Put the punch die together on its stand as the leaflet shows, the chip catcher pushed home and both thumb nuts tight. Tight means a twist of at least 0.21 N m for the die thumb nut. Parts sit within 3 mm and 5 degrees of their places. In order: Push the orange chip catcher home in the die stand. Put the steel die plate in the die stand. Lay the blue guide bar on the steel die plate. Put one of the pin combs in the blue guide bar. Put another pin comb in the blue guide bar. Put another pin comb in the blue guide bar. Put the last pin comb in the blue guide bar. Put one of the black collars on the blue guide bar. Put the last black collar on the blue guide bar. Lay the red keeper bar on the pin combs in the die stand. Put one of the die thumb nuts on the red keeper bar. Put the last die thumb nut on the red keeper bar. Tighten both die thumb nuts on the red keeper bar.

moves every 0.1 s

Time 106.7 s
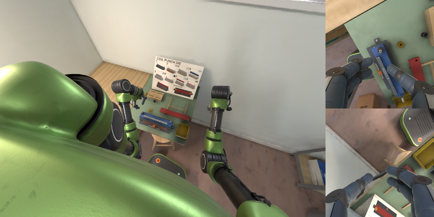C560 R588671341500600500413500450024t500479645i512520647m488520647e560653255 L459672350499600494576505564026t500522645i512479646m488479647e458663271 E530560

hold
hold
hold
hold
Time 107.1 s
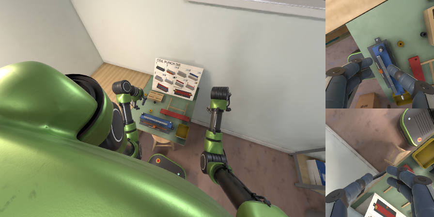C560 R588673341500600500413500450024t500479645i512520647m488520647e560653255 L459673350499600493576505564026t500522645i512479646m488479647e458662270 E530560

L496494507504506504500t500501500i500499500m500499500
L490492516507514510500
L482496531512525519500
L477503542516534526500
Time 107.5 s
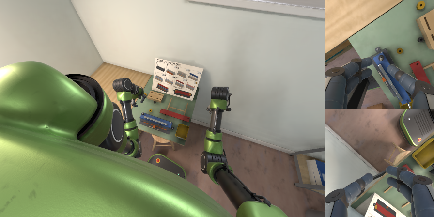C560 R588673341500600500413500450024t500479645i512520647m488520647e560653255 L455672356487599503585510551028t500523645i512478646m488478647e457662273 E530560

L477508551517541530500
L480508554518544532500
L486506554516547532500
L492503554515548532500
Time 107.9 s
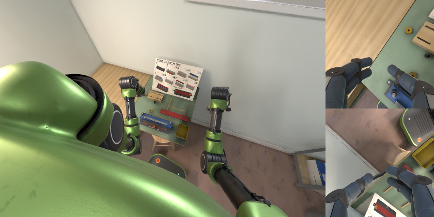C560 R588673341500600500413500450024t500479645i512520647m488520647e560653254 L448675374463587533593535511028t500523646i512478646m488478647e457662278 E530560

L500501552512549532500
L506501549510550532500
L514501546508550532500
L519502542507551531500
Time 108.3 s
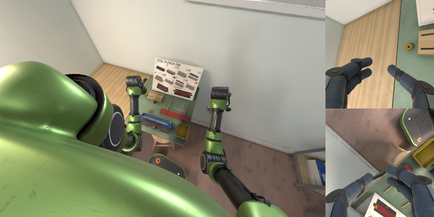C560 R588673341500600500413500450024t500479645i512520647m488520647e560653254 L450675391462568563570566471028t500523646i512478646m488478647e458661282 E530560

L525503538504551531500
L529505533502552531500
L533509528500552530500
L536512522498552530500
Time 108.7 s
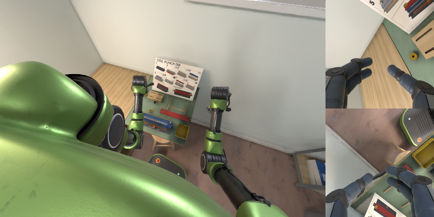C560 R588673341500600500413500450024t500479645i512520647m488520647e560653254 L459677403483556581520582447028t500523646i512478646m488478647e459661285 E530560

L537515516496552530500
L538518511495552530500
L536522504492551529500
L535524500491551529500
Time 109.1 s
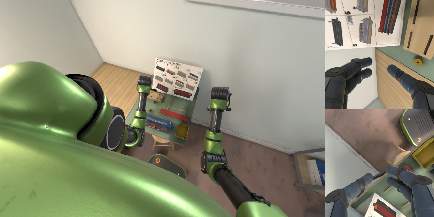C560 R588673341500600500413500450024t500479645i512520647m488520647e560653254 L472683407510560579462576447028t500523646i512478646m488478647e461660289 E530560

L532526494489551529500
L528528489487551529500
L523528485485550529500
L519528481483549530500
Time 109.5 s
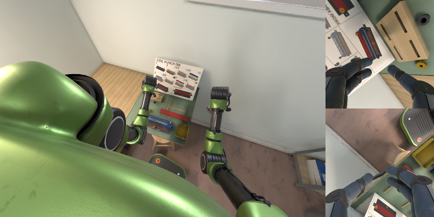C560 R588673341500600500413500450024t500479645i512520647m488520647e560653254 L481692403527577558418550473028t500523645i512478646m488478647e463659292 E530560

L513527478482548530500
L508525476481548530500
L501522475479547530500
L496520474478546530500
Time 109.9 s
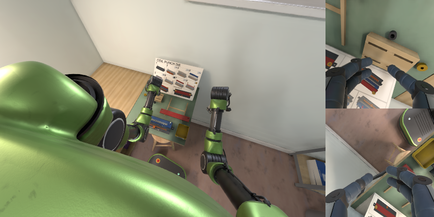C560 R587673341500600500413500450024t500479645i512520647m488520647e560653254 L483701395521594526403518514028t500523645i512478646m488478647e465658295 E530560

L492518476478542528500
L491517479480537525500
L492519485486525517500
L495521491492514510500
